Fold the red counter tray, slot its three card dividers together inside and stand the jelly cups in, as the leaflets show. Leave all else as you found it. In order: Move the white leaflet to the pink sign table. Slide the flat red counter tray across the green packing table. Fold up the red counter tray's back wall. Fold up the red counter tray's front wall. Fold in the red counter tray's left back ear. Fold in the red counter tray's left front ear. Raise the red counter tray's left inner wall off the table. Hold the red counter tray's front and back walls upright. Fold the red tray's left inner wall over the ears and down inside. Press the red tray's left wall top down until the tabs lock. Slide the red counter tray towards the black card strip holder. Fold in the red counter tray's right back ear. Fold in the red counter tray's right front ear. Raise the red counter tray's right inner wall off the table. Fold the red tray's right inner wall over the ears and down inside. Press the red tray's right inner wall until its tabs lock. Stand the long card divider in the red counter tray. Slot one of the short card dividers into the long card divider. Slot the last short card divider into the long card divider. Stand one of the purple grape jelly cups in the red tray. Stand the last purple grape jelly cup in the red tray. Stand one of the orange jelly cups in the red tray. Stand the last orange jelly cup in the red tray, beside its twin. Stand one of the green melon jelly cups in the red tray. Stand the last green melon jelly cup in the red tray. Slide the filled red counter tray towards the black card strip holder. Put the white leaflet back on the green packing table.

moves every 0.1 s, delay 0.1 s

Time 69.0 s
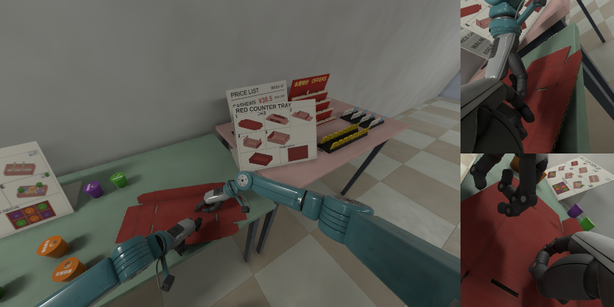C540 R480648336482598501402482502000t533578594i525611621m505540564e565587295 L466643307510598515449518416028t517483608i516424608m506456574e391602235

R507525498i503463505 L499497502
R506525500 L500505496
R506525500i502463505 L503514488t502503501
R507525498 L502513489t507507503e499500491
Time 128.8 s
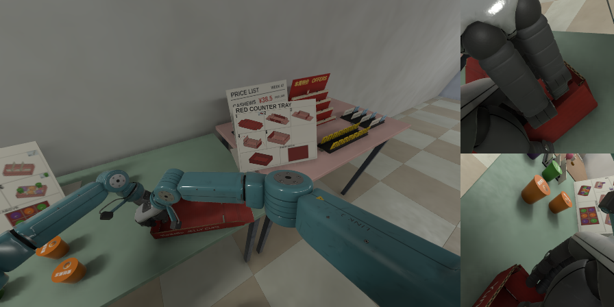C540 R437630315501598518401504486019t515528624i521560624m504564624e529570298 L430643326486599498402486484006t515463624i521442625m504441624e386582262

R502517500 Lm500502499
R503518501i501509502
R503518501i501512503m500504503
Ri501514503m501505503
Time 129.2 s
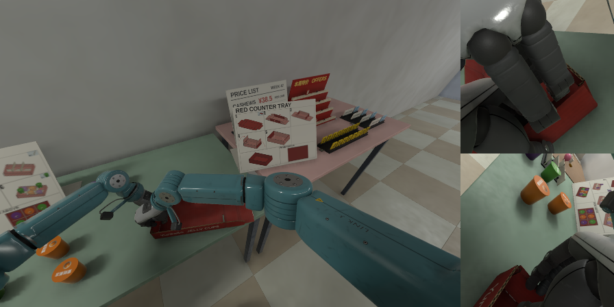C540 R436631315500598518401502485016t515528624i521557623m504562623e528571297 L430643327486599498402486484006t515463624i521441625m504441624e386582263

Ri501516504m501506504
Ri501517504m501507504 Lt502494499
Ri501519504m500507504
R504513500i501520504m500508504 Lm500502499
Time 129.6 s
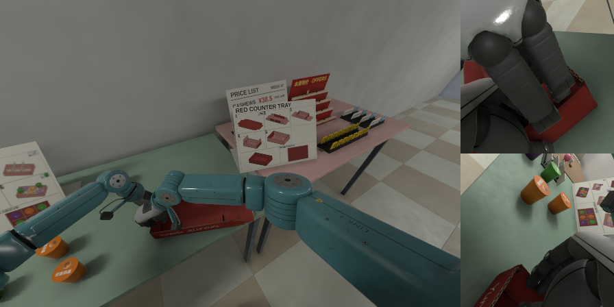C540 R436631315499598518401502485018t515528624i521559623m504563623e528571297 L430643327486599498402486484007t515463624i521442625m504441624e386582263

R503506500i501520504m500507504e498496501 Lt503494498
R503499501i501518503m500506504 Lt503493498i500501500
R499488500i501512502 Li500499500
R498486499i500508501m500501500
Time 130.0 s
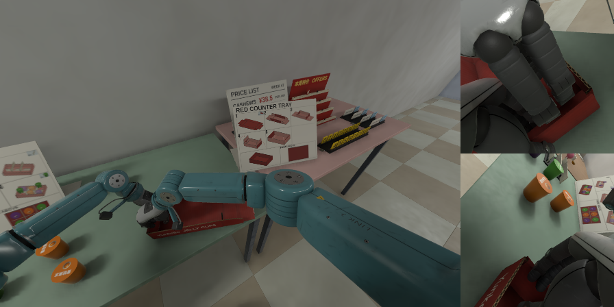C540 R438630315502598518401505486029t515528624i522575627m504571628e529569298 L430643326486599498402486484007t515464624i521443624m504442624e386582262

R499492499i500503500m500496497
Ri500494499m500495497
Ri499489498
R500500500i499490498
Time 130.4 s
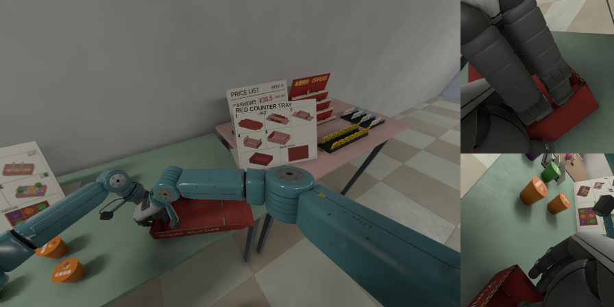C540 R438628315503598518401505486026t515528624i521572626m504566625e529568298 L430643326486599498402486484006t516462624i522441624m504441624e386582262

R501498500i500494499 Lt501496499
R506486501i500497500 L501500498500501500500t500499500m500501500
R514474503 L502500496500502500500t500501500i500499500m500499500
R525475508498500500500 L502500497t500501500i500498500
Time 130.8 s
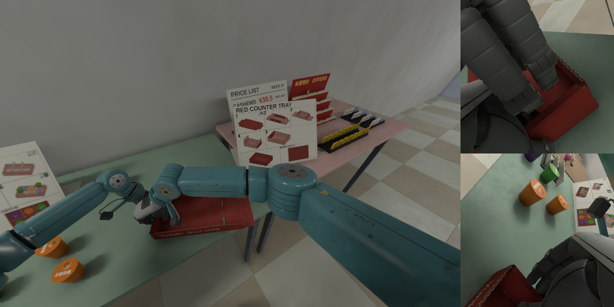C540 R440622315503598518401505486022t515528624i521566626m504566625e533566301 L431643325486599498402486486008t516463624i522440625m504440625e386582262

R535483512495500501500 L501499499t500502500i500498500m500498500
R543491516494500501500 L501496500t500502500i500497500m500497500
R547494517493500500500e544498509 L502489500t500504500i500497500m500496500
R549495518493500500500 L501476500t500504500i500498500m500498500
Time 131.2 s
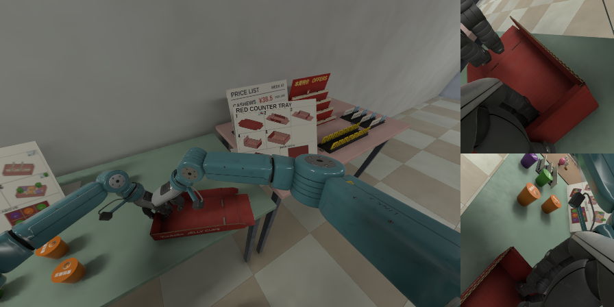C540 R457617321501599511401503485022t515528624i521565626m504566625e549564305 L431641325486599498402486486014t515466624i522437625m504437624e386582262

R549495518493500500500 L500466500i500501500
R549496518493500501500 L497468500t500503500i500500501
R545496517493500501500 L495477499t500503500i500499501m500499501
R528498511 L491490499
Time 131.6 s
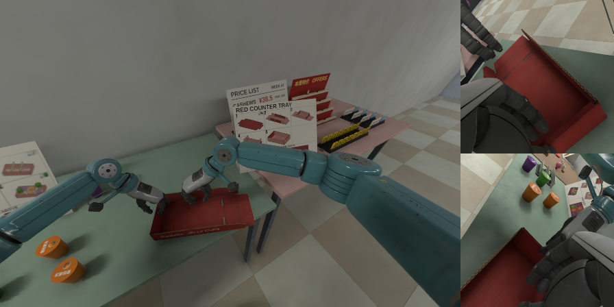C540 R477615327500600501401500485022t515528624i521565626m504566625e566565305 L430628325486599498402486486019t515470624i522436625m504436625e383577262

R510499504 L489499499i500499500
L492503499
R500500500
L500500500
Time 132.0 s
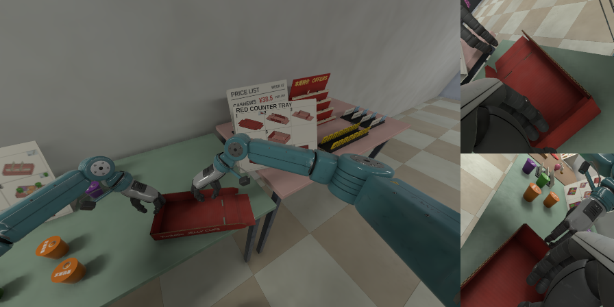C540 R480614328500600500401500485022t515528624i521565626m504566625e568565305 L427628325486599498402486486021t515471624i522435625m504435625e382577261

hold
hold
L500506499500501500500
L501511498500502500500
L501514498500502500500
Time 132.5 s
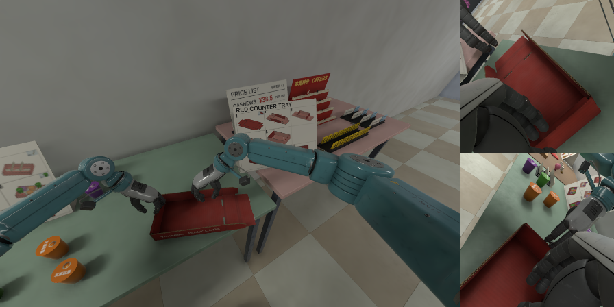C540 R480614328500600500401500485022t515528624i521565626m504566625e568565305 L427630324486599498402486487021t515471624i522436625m504435625e382577261

L500515499i499498500
L498515499m500497501
L497515499i500494502
Li500492503m500494502
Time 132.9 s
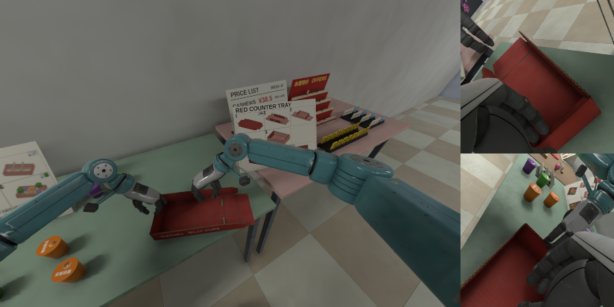C540 R480614329500600500401500485022t515528624i521565626m504566625e568565305 L428631325488599499402488488016t515471624i521440623m504439623e382578261

Li500490504m500493503
L496514499i500489504m500492503
Li500488504m500491504
Li500487504
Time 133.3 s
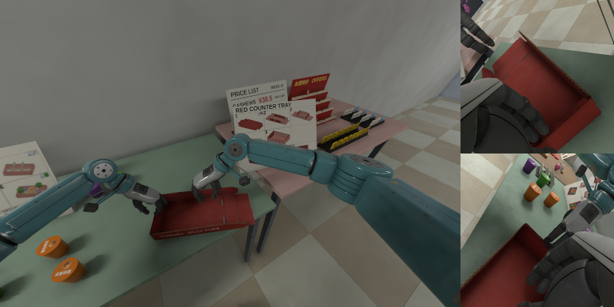C540 R480614329500600500401500485022t515528624i521565626m504566625e568565305 L428630325488599499401488488017t515471624i521440623m504437624e382578262

Li499486504m500491504
Li499485504
L497510499i499485504m500491504
L497499499i499484503
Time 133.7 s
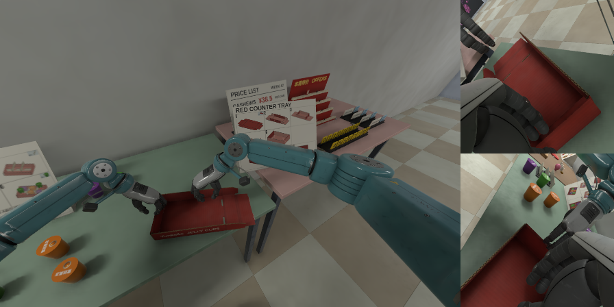C540 R480614329500600500401500485022t515528624i521565626m504566625e568565306 L428630325488599499401488488019t515471624i521438625m504435625e382578262

L501496500500500499500i500485503
L509500502501500494500i500495500
L511507503501500493500i501508498m500503498e503503500
L507517502i501510498m500506497
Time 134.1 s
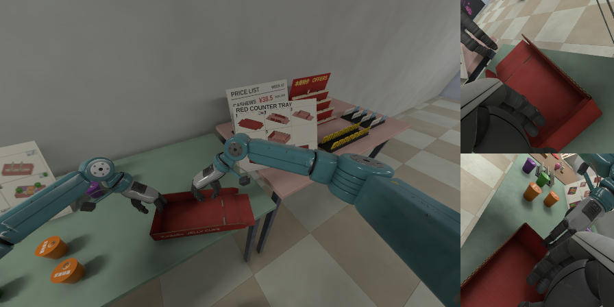C540 R480614328500600500401500485022t515528624i521565626m504566625e568565305 L430629325493600499401492488030t515471624i521426627m504428628e383578261

L502523501m500506498
L500526500i500503499
L500520500
L500510500
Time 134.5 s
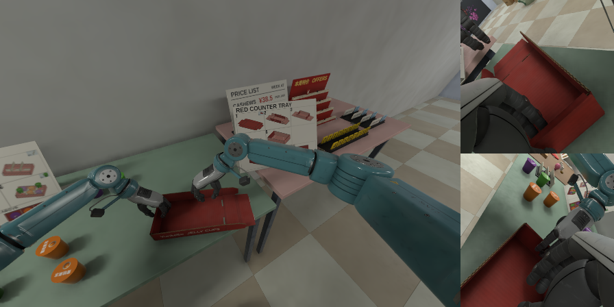C540 R480615328500600500401500485022t515528624i521565626m504566625e568565305 L431639325494600499401494488022t515472624i521434625m504434626e385581261

hold
hold
hold
L500500500500500499500
Lt500498500i500502500m500503500
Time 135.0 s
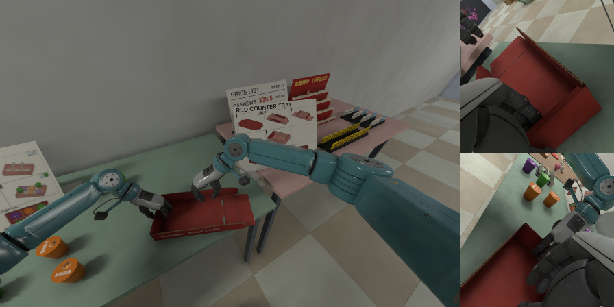C540 R480615328500600500401500485022t515528624i521565626m504566625e568565305 L431640325495600499401495488022t515472624i521435625m504435626e385582261

Lt500496500i500504500m500506500
Lt500496500
Lt500496500i500504500m500506499
Lt500496500i500504500m500506499
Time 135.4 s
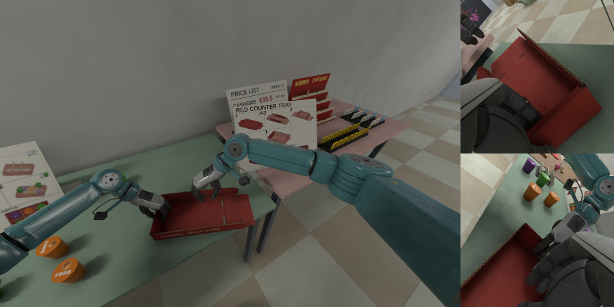C540 R480615328500600500401500485022t515528624i521565626m504566625e568565305 L431640325495600499401495488012t515467624i521439625m504441625e385582261

Lt500496500i500504500m500505500
Lt500498500i500504500m499500500
Lt500501500i500504500m500499500
Li500505500
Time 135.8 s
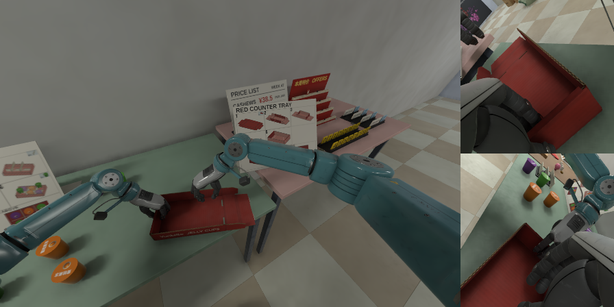C540 R480615328500600500401500485022t515528624i521565626m504566625e568565305 L431640325495600499401495488008t515466625i521443625m504443626e385582261

Lt500492498i500503499m500503499
Lt502480493i499509496m500507497
Lt503469487i498515492m501510495
Lt504470486i498518491m501510495
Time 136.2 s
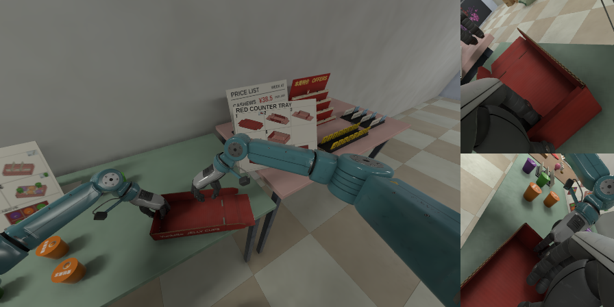C540 R480615328500600500401500485022t515528624i521565626m504566625e568565305 L431640325495600499401495488004t515463624i520445625m504444625e385582261

hold
L500499500m500510495
hold
L498499499i503518492
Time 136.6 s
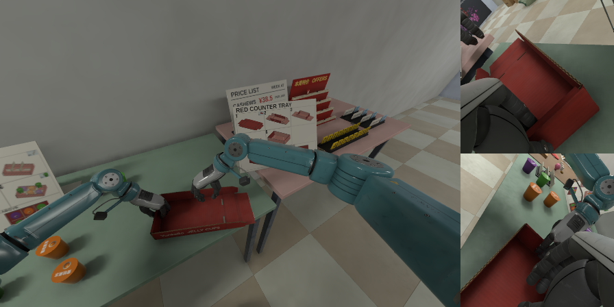C540 R480615328500600500401500485022t515528624i521565626m504566625e568565305 L431640325495600499401495488003t514463624i516445624m504444625e385582261

L487500495500498500500
L474500489500497500500
L467500486500496500500
L466500486500496500500
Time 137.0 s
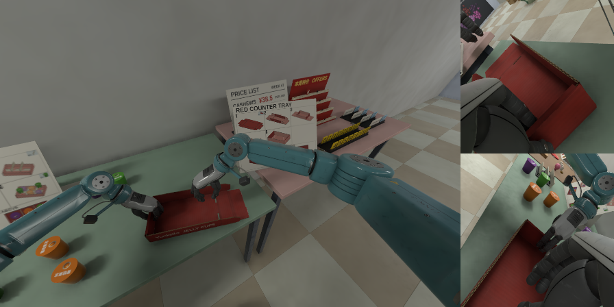C540 R480615328500600500401500485022t515528624i521565626m504566625e568565305 L422640322495600499401495484003t514463624i517444625m504445625e380580255

L467500487500496500500
L467500487500496500500t504472487i503519491
L467500486500497500500
L466500486500497501500
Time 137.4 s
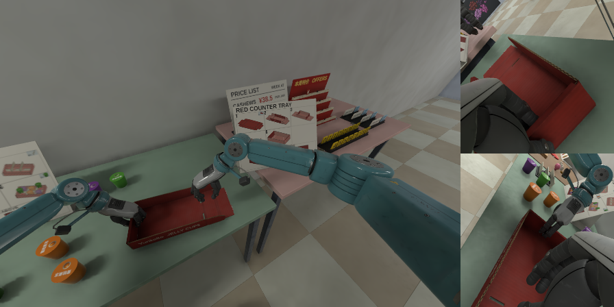C540 R480615328500600500401500485022t515528624i521565626m504566625e568565305 L408640316495600499402495479003t516463624i523445625m504445625e374576247

L467500486500496501500t501471487i497517492
L467500487500496500500
L467500487500496500500
L469500487500497500500
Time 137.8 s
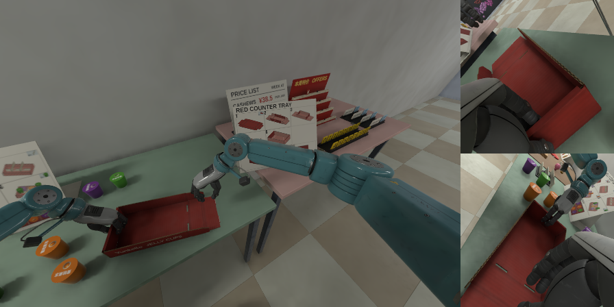C540 R480615328500600500401500485022t515528624i521565626m504566625e568565305 L394640311495600499404495474003t514463624i519445625m504444625e370572240

L481501491
L492502497
hold
hold
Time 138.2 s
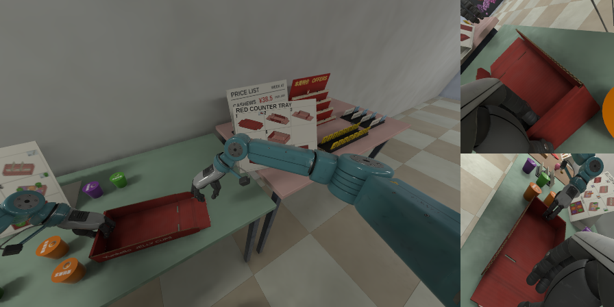C540 R480615328500600500401500485022t515528624i521565626m504566625e568565305 L389640308495600499404495473003t514463624i519445625m504444625e369571238

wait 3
L501500500
L501499500
Lt503472487i500518491
hold
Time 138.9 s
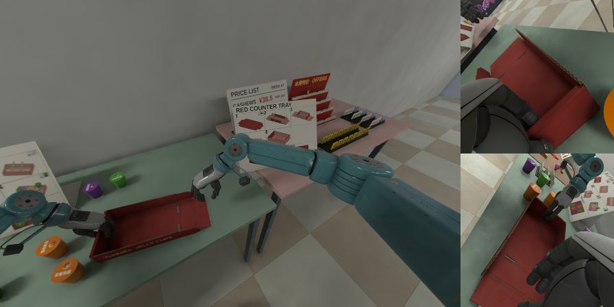C540 R480615328500600500401500485022t515528624i521565626m504566625e568565305 L389640308495600499404495473003t514463624i519445625m504444625e369571238

hold
L500500500500499500500t502485495i502511496m500505498
L500499500t501500500i501500500m501500500
Lt500501500i501499500m500499500
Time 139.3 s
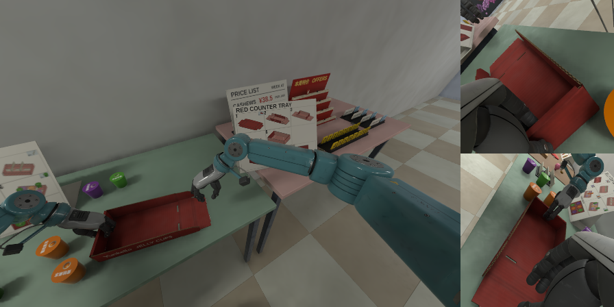C540 R480615328500600500401500485022t515528624i521565626m504566625e568565305 L389640308495600499404495472004t514464624i518444625m503444625e369571238

L500496500t500501500i500498500m500498500
L500486500t500501500i500498500m500498500
L501475501t500502500i500498500m500497500e495487499
L505470504500501500500t501508500i501491500m500492500e495485502
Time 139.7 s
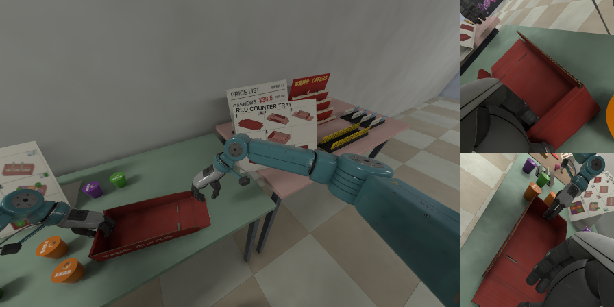C540 R480615328500600500401500485022t515528624i521565626m504566625e568565305 L389636308495600499404495472009t514466624i518441625m504441625e368568237

L512471509500502500500t501513500i502486501m500487500e499493507
L523481518499504500500t501516500i502482501m500486500e506506517
L532493525499506500500t500517500i502482500m500484500e513516528
L537499529500507500500t500518500i501482500m500482500e517517533
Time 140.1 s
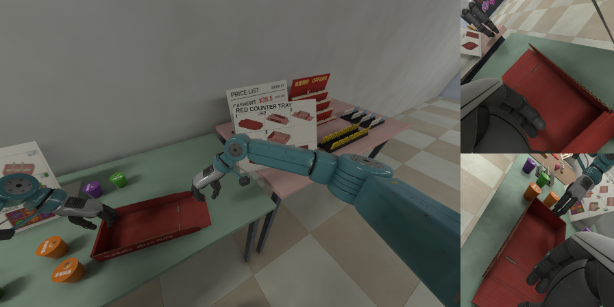C540 R480615329500600500401500485022t515528624i521565626m504566625e568565305 L396627314495600499403495476040t515481625i520425626m504427625e370569244

L538500529500506500500t500518500i501482500m500481500e519515534
L538500529500506500500t500517500i500483500m500481500e521513535
L536501527500506500500t500517499i500485499m500482500
L523500518t500512498i500491498
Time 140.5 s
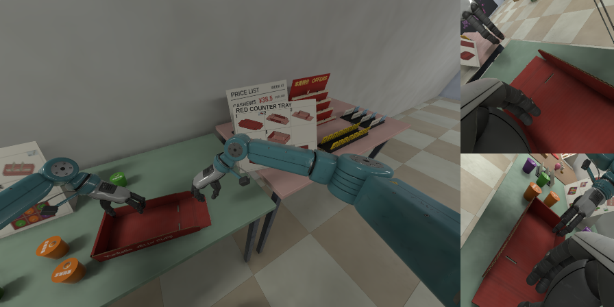C540 R480615328500600500401500485022t515528624i521565626m504566625e568565305 L412626326495600499401495485087t515503625i521400626m504403626e379574259

hold
L500499500501500500500
hold
hold
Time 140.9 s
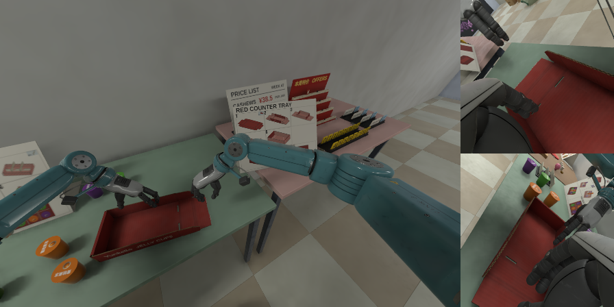C540 R480615328500600500401500485022t515528624i521565626m504566625e568565305 L416626329495600499401495487096t515512623i521398625m504394625e380575261

B500500505
L500500500 B498502519
B496504537
B495505550
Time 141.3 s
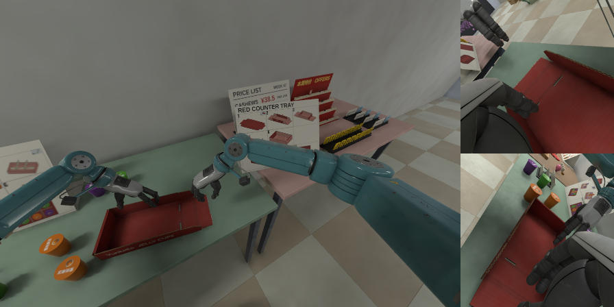C540 R480615328500600500401500485022t515528624i521565626m504566625e566565306 L416626328495600499401494487096t515513623i521398626m504394625e379575258

B494506554
B495505548
B497504534
B499502516
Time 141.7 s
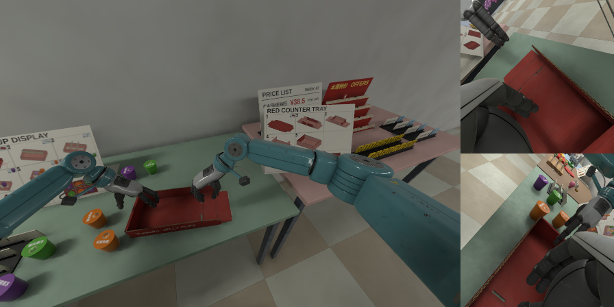C540 R480615328500600500401500485022t515528624i521565626m504566625e567565306 L416626329495600500401495487096t515513623i521398626m504394625e380575259

hold
hold
hold
hold
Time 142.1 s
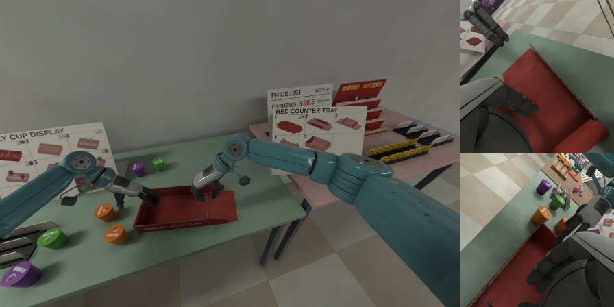C540 R480615328500600500401500485022t515528624i521565626m504566625e568565305 L416626329495600500401495487096t515513623i521398626m504394625e380575260

L509500507500502502500
R500499501500501500500 L516500512499504504500
R502500506499508499500 L513500510
R503501510499514498500 L505500504
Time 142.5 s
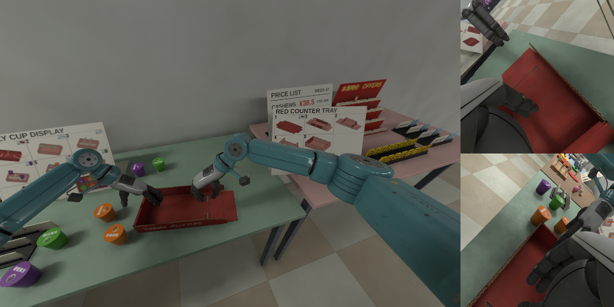C540 R480614329500600500401500486022t515528624i521565626m504566625e568565305 L419626331492600499401492490096t515513623i521398626m504394625e383575264

R503502512499518497500
R503502513499519497500
R504503514498519498500
R504503513498518498500
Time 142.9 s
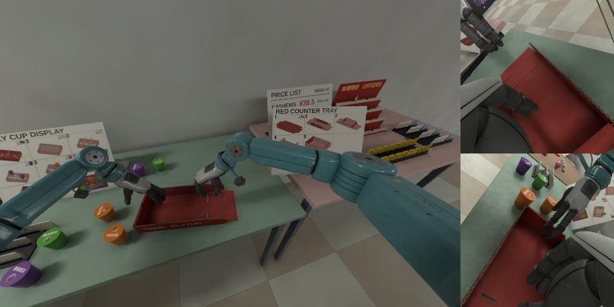C540 R482615334504600497401504513022t515528624i521565626m504566625e569564305 L421626332491600499401491491096t515513623i521398626m504394625e384575266

R503503513499518497500
R503502513499519497500
R503502513499519497500
R504502513499518497500e497494502
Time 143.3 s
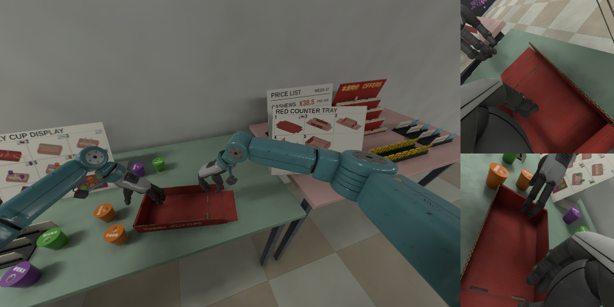C540 R483616339506600493408508539022t515528624i521565626m504566625e569563306 L421626332491600499401491491096t515513623i521398626m504394625e384575265

R503503513499518498500e496494502
R503503513499519498500
R504502513498519497500
R504502513498518497500
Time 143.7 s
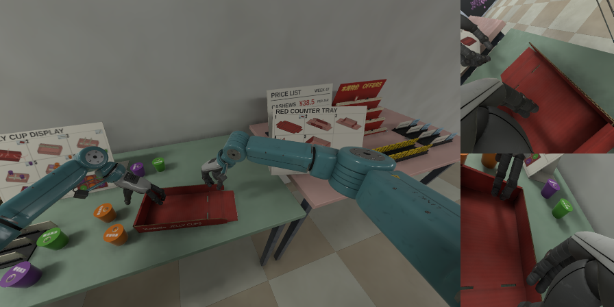C540 R485618345507599489422512562022t515528624i521565626m504566625e566561306 L421626332491600499401491491096t515513623i521398626m504394625e384575266

R504502513499518497500
R504503513499519497500
R503503513499519497500
R503503513499518497500
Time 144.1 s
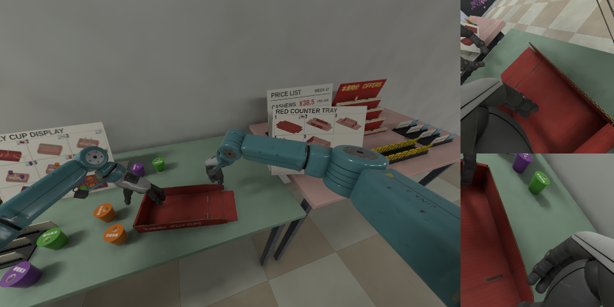C540 R487619350508598484442517580022t515528624i521565626m504566625e562561307 L421626332491600499401491491096t515513623i521398626m504394625e384575266

R504502513499518497500
R504502512499517498500
R502501508499511499500
hold
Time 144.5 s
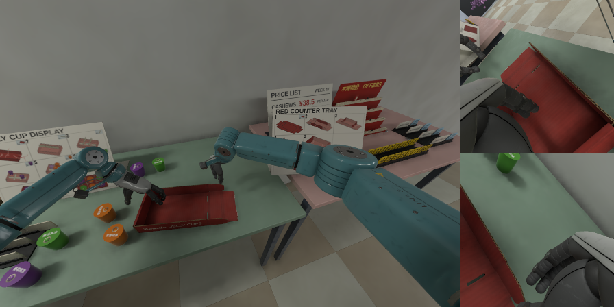C540 R488619355507598481464521591022t515528624i521565626m504566625e558560307 L421626332491600499401491491096t515513623i521398626m504394625e384575265

hold
hold
Rt500499500i500502500m500499500
Rt500491502i499512502m500493496
Rt500476502i497525502m501479476
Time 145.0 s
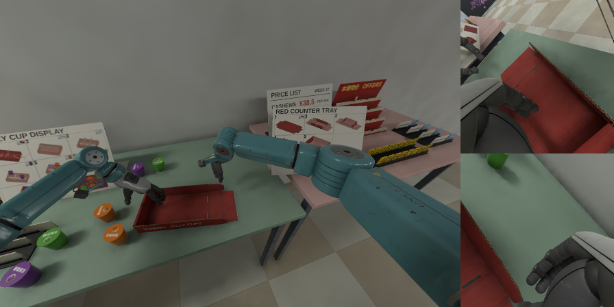C540 R488619355507598480466521592023t515528624i521567626m504565625e557560307 L421626332491600499401491491096t515513623i521398626m504394625e384575265

Rt500470500i495530499m502478459
Rt500470497i495527496m502488462
Ri497516496m501500476
Rm500501489
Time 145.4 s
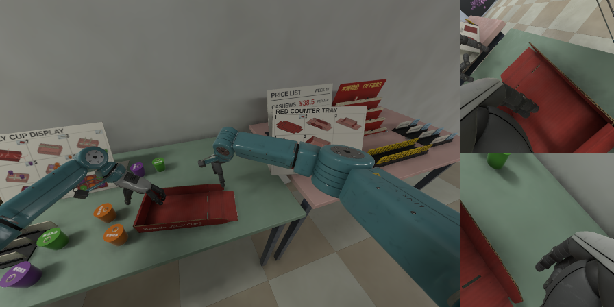C540 R488619355507598480466521592063t515494625i516602625m506542582e557560307 L421626332491600499401491491096t515513623i521398626m504394625e384575265

hold
Rm500500498
hold
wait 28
R500510500t500509501i500489502 L500516500
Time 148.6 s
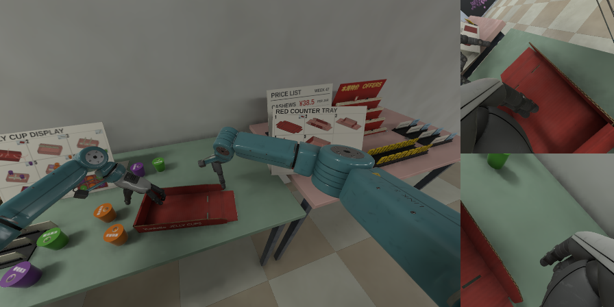C540 R488619355507598480466521592071t515488623i515606624m506544574e557560307 L421626332491600499401491491096t515513623i521398626m504394625e384575265

R500518501t500515501i500484500 L501531501
R499515501t501510501i500490501 L503538501500499500500
Rt500514501i500487501m500500498 L504535501
Rt500502500i500498499m500499500 L503530500
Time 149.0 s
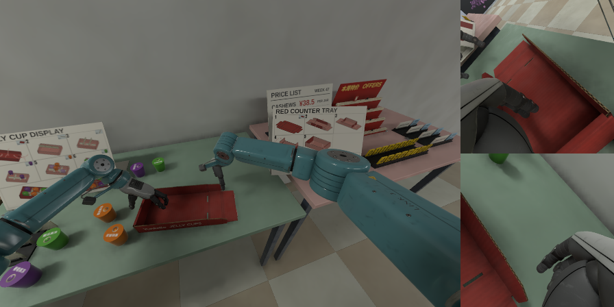C540 R488625355507598480466521592051t515501625i515592625m506544574e556563306 L421638332491600499401491490096t515513623i521398626m504394625e388580266

Rt500503499i500497500m500500501 L502522500
Rt501510500i501489499m500500499 L500515499
R500502501t500498499i500502499m500501500 Lm499498501
Rt499496499 Li500495498
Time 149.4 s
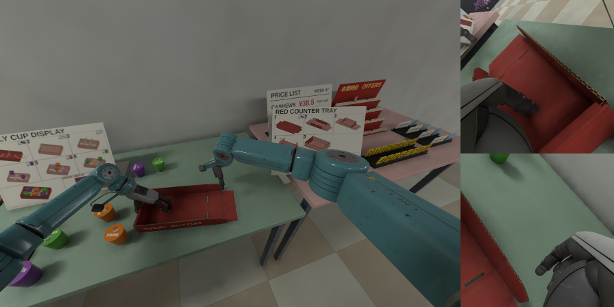C540 R488624356507598481466521592037t516510625i516581625m506544574e556563307 L422643333494600501401495490096t515513623i521399626m505396624e389582266

Rm500500501 Li500494498m499497502
Rt499498499 Lt501499500i501493498m498496502
hold
R500500502 Li500499500
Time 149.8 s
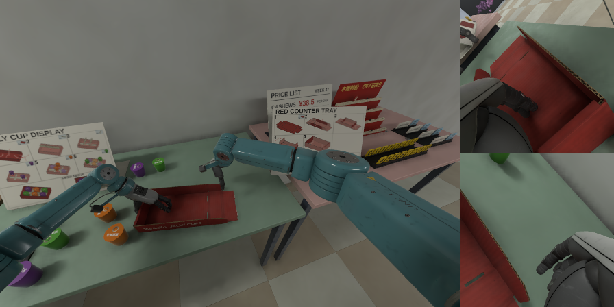C540 R488625356507598481466521592047t515505623i515589624m506544574e556563307 L422643333496600501401496490096t515512623i521393624m505396624e389582266

R500500503t501500500 Li500501501m498495502
R500500503 Lt500501500
Lm497494502
hold
